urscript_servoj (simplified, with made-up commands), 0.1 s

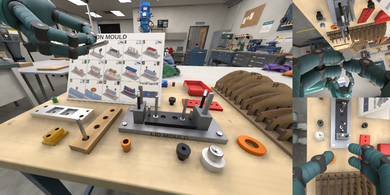R joints 80 76 -37 122 -71 87 -117, 382 -162 1139, 18 36 -91, 97 6 22, 21, tips 0 -20 145, 12 19 146, -12 18 146. L joints 35 68 -14 117 -61 64 29, 394 149 1067, 8 -86 -50, 97 -5 25, 1, tips 0 11 129, 12 -8 130, -12 -7 130. Torso joints 484. Base. Head 8 28. Camera 198 13 1068, 87 12 -47, 14 -99 0
right: servoj([1.3918, 1.3196, -0.6395, 2.1310, -1.2466, 1.5243, -2.0346])
right: rq_move(212)
right: set_thumb([0.000, -0.020, 0.145])
right: set_index([0.012, 0.019, 0.146])
right: set_middle([-0.012, 0.018, 0.146])
left: servoj([0.6168, 1.1915, -0.2394, 2.0463, -1.0637, 1.1140, 0.5134])
left: rq_move(253)
left: set_thumb([0.000, 0.011, 0.129])
left: set_index([0.012, -0.008, 0.130])
left: set_middle([-0.012, -0.007, 0.130])
set_torso([0.484])
set_base([0.000, 0.000, 0.0000])
set_head([0.1413, 0.4876])

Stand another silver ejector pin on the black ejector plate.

right: servoj([1.3525, 1.3178, -0.5827, 2.1530, -1.2554, 1.4394, -2.1357])
right: rq_move(211)
right: set_middle([-0.012, 0.019, 0.146])
left: servoj([0.6039, 1.0542, -0.2583, 2.0499, -1.0905, 1.0102, 0.5331])
left: rq_move(255)
left: set_thumb([0.000, 0.009, 0.128])
left: set_index([0.012, -0.005, 0.129])
left: set_middle([-0.012, -0.006, 0.129])
